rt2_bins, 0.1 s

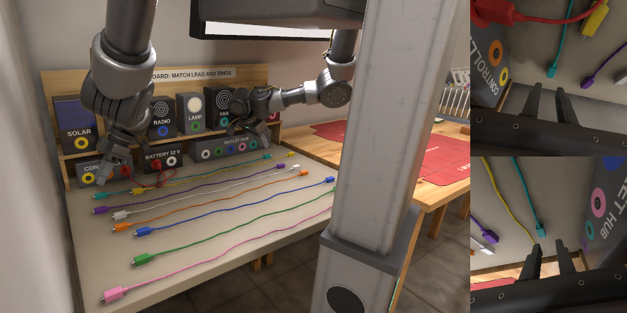R 379 -409 60, -17 -50 -85, 95 -32 0, 25. L 568 148 62, 17 50 -85, -94 33 0, 25. Base. Camera -186 495 437, 57 -73 -38, -79 -62 2

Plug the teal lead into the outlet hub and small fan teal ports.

0 128 128 128 128 128 128 198 128 128 128 128 128 128 198 128 128 128
